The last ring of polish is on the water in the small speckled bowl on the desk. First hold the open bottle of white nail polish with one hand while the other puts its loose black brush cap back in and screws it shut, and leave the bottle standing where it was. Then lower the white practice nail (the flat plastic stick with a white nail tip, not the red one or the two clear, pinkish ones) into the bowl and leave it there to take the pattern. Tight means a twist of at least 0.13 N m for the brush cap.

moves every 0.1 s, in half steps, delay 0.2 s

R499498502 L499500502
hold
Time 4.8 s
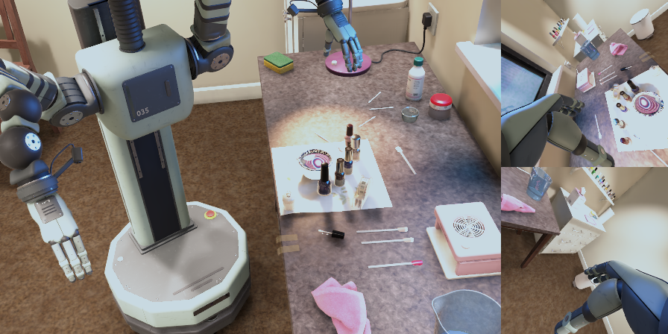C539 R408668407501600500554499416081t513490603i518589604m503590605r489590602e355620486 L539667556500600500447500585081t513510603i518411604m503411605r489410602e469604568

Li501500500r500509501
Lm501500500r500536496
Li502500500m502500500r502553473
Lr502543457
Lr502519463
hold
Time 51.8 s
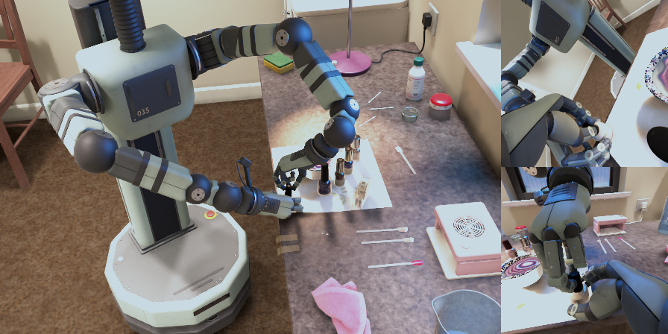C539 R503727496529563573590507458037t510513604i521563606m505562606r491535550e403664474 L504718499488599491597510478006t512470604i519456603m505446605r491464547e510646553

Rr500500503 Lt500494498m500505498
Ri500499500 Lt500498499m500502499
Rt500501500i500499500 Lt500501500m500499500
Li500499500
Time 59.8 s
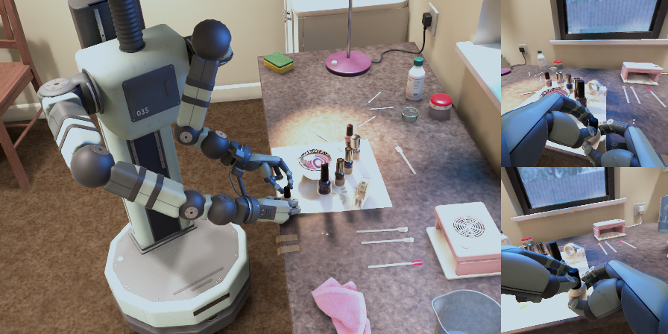C539 R502729496535553577591500458023t513521604i520557605m505556605r491536547e400672472 L500720499545567441421500439007t511469603i518448605m507449605r491466551e464634532

L501502503499512502500
L502502501500520500500
L502502501500528500500i502520491r500499499
L502500501499532502500
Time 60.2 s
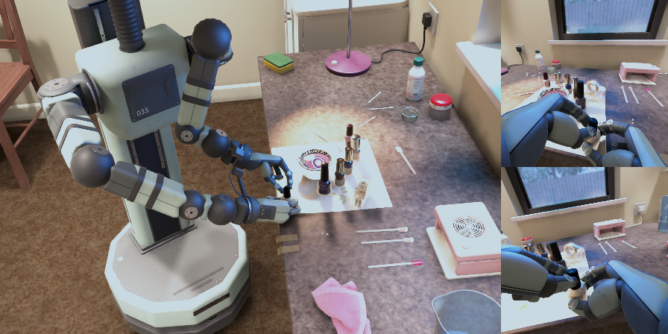C539 R502729496535553577591500458023t512520604i520556605m505556605r491536547e400672472 L500720499542567438417500444007t511469603i514449605m505450605r491465548e465633532

L503500502499534502500
L504500501500534500500t505467480i493516493r500499499
L503498502500534500500
L503498502500536500500t505465479m498517491
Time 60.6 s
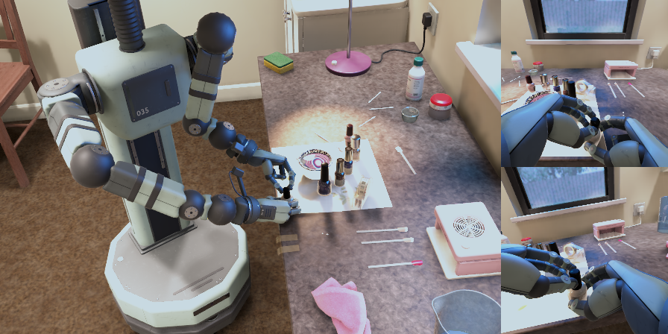C539 R502729495536553577591500458023t512520604i520556605m505556605r491537547e400671472 L501720499526567430406500465007t514470604i525451605m506451604r491464548e469630535

L503500499500536500500
L503500499499534502500t504467480i496518492
L500500500499534502500
L500502500500536500500
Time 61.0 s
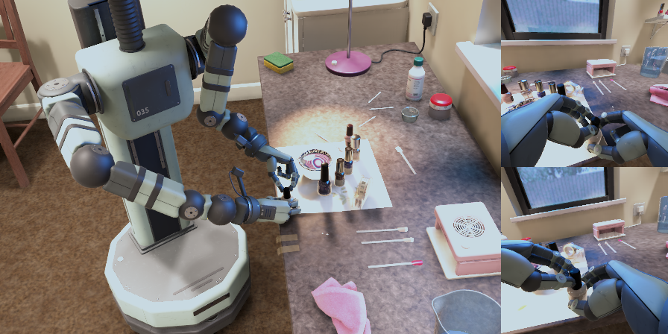C539 R502729495536553577591500458023t513520604i520556605m505556605r491537547e400671472 L501720499507567427400500490006t514469603i521449605m505452604r491463547e477627539

L500502500500536500500t504468481i493516493m499513493
L503502499500532500500t504472484i491520492m499506498
L502504501500530500500t503478489i493519493m500502501e602508600
R498502506 L500504500500530500500t502483492i495518493m500500501r500501501e585516599
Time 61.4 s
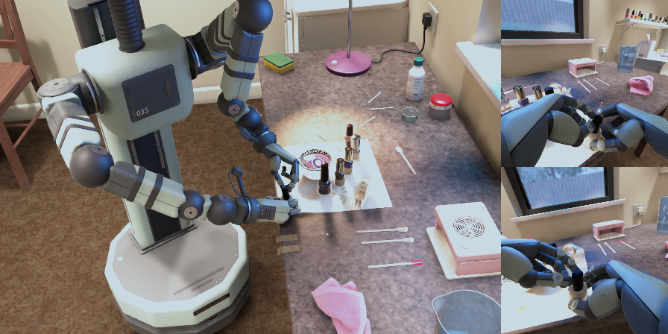C539 R502728495536553577591500458023t512520604i520556605m505556605r491537547e400671472 L501720499488567427401500515000t513463601i522448605m504464598r491463547e497626554

L499504497502530501500t501489495i495513495m500497502e576528592
L499504494501532503500t500498500i497509497m500497503r500501502
Rt505526491i499489496 L498502496499536502500t500504503i499505499m501495504r500501502
L497502498500538500500t499507503i499504499m501494504r500501503
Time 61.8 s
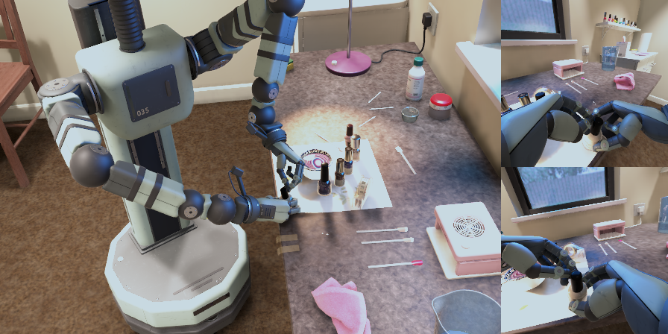C539 R502728496536553577591500458023t510520604i520555605m505556605r491537547e399671472 L502720499474567431406500535000t514455599i520453605m504464599r491464548e514631575

L497502498500536500500r500501503
L497502498502536501500t499506503
L497504498502536501500r500500502
L496502499500532500500
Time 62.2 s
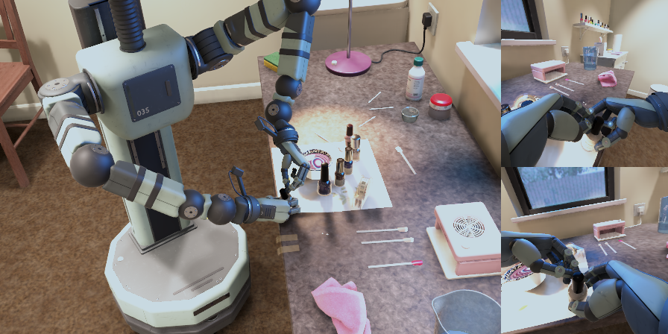C539 R502728496536553577591500458023t511519604i521554604m505555605r491537547e399671472 L502720499457567439418501558000t515456600i520452605m505463601r491466551e520637586

L494504501500522500500t498510504i499500500m501496504r500500504
Rt506527491i498491498m499491497 L493504500502514501500t498507504
L493504500t499505502i499504499m500497502r500500501
Lt498504502i499506499m500498501r500500499
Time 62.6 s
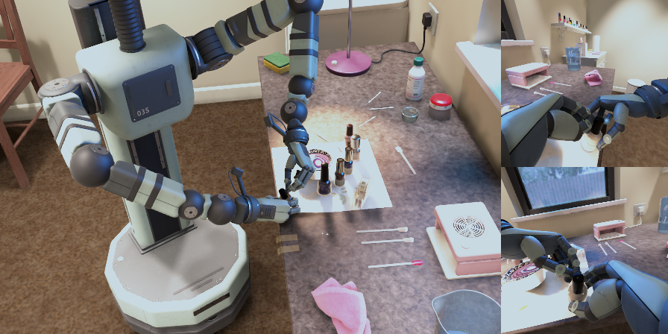C539 R502728496536553577591500458023t510519604i521553604m505555605r491537547e399671472 L502720499447566448431501572000t515456601i520451606m505462602r491466554e521638588

Lr500500498
Li499506498
Lt499505502i499505498m500497501
Rt507527491m500491496 Lt498512503i499499499m501490502
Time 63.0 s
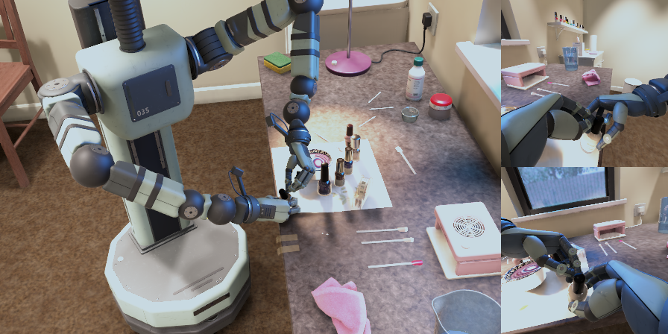C539 R502728496536553577591500458023t511519604i520554605m504555605r491537547e399672472 L502720498446567449432501573000t515456601i520451606m505462603r491466554e521638588

Lt498522504i501491500m501483503r500500502
Lt498527504i501488500m501479503
Lt498530504i500490500m500484502
Ri498489496 L493500500500502500500t499519501i499494499m500492500
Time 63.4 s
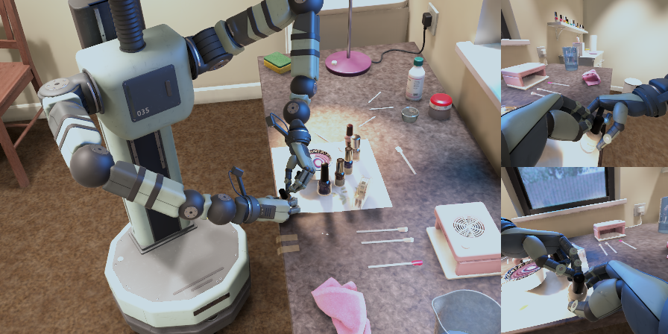C539 R502728496536553577591500458023t512519604i520554605m505555605r491537547e400672472 L502720498446567449432501573000t514461601i521447606m505450605r491466554e521638588

Lt500506500
Rt501525491i498486495 L497498501t500499500
R497498501499500502500
R497496501494500506500 L502498501
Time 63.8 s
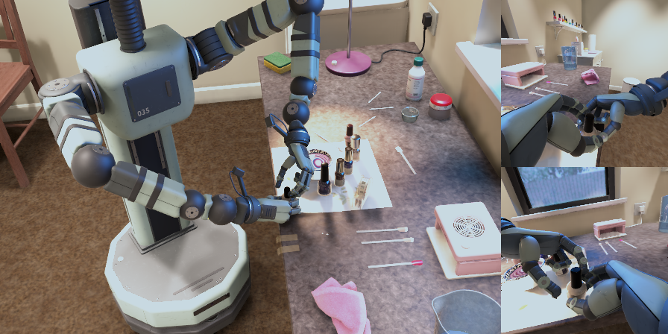C539 R503729496535553577591500458023t516520604i520557605m505555605r491537547e400672472 L502720499445567450432500574034t513486604i520438605m506439605r491466555e521638588

R499494502488500511500 L503496502
R502494501484500516500t500525491 L503496502
R502496501483500518500 L503498502
R502496501482500517500 L503498499
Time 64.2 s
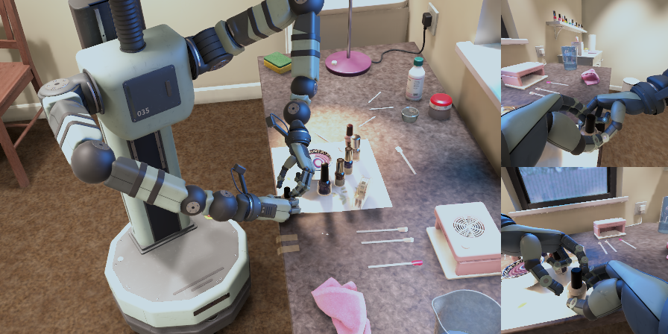C539 R503729496532560574591503458023t515520604i521556605m505555605r491537547e402666473 L502720499445567450433500574032t513483604i520438605m506439605r491466555e521638588

R502498501484500516500 L500496500
R500498500488500511500
R499498502493500507500 L499498502
R497500501497500505500
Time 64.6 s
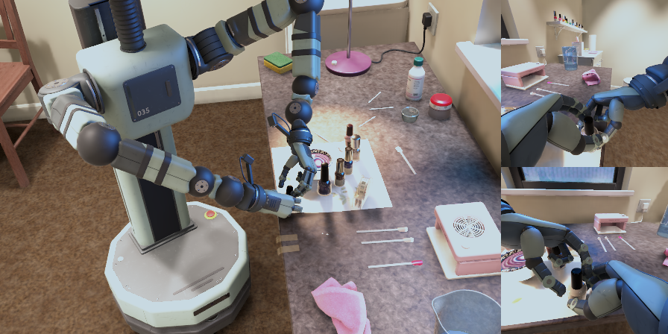C539 R503729496524571566590509458023t514520604i521556605m505555605r491537547e406659477 L503720499445567450433500574032t513483604i520438605m506439605r491466555e521638589

Rt500525491
R497500501
hold
Rt500515496i498492498m500494498
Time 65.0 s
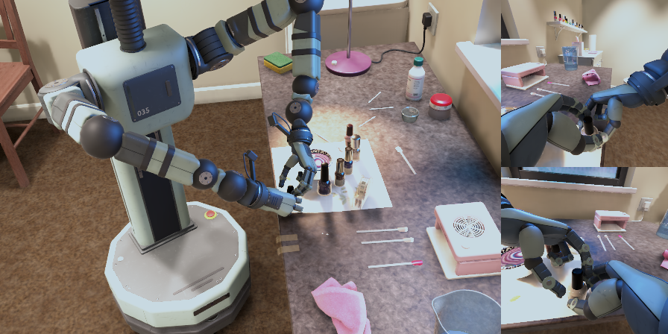C539 R503729496522574564590511457023t514521604i521556605m505556605r491537547e407658478 L503720499445567450433500574032t513483604i520438605m506439605r491466555e521638589

Rt501503500i500499500m500499500
Rt501500500i500501500m500501500
Rt501500500
Rt501500500i500501500m500501500
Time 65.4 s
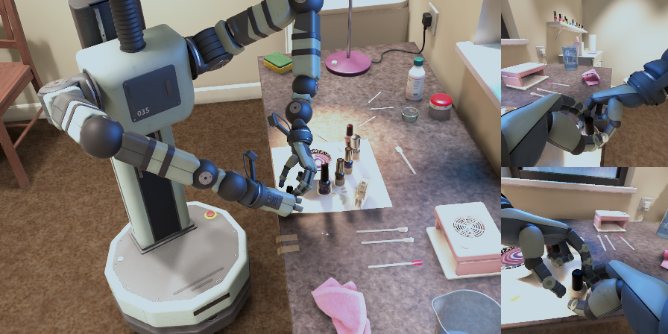C539 R503729496522574564590511457025t513519605i521557605m505556605r491537547e407658478 L503720499445567450433500574032t513483604i520438605m506439605r491466555e521638589

Ri500501500m500501500
Rt500497499i500504500m500504500
Rt499493499i500507500m500508500r500499503
Rt499493500i499507500m500508500r500499504
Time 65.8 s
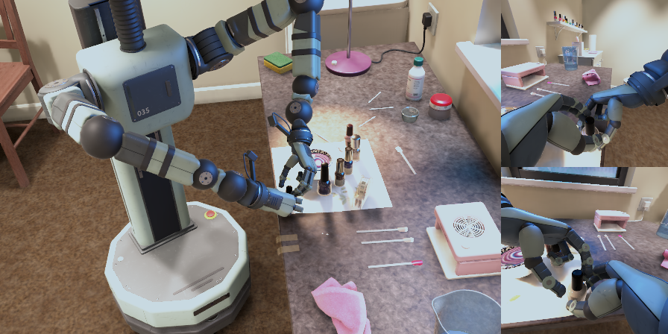C539 R503729496521574564590511457028t514518605i521558605m505558605r491537547e407658478 L503720499445567450433500574032t513483604i520438605m506439605r491466555e521638589

Rt499496500r500499504
Rr500499504
Ri500501500r500499504
R497498501501500498500t500501500r500499503
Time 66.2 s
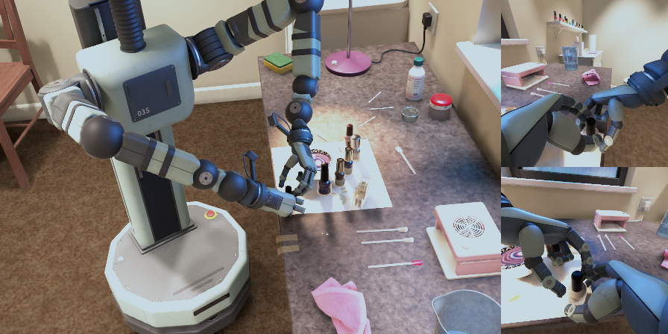C539 R503729496521574564590511457042t513511604i520566605m505566605r492535551e407658478 L503720499445567450433500574032t513483604i520438605m506439605r491466555e521638589

R497498501503502495500m501500500r500499502
R496500499508502491500e486526486
R496500499514504486500
R494500501520506482500
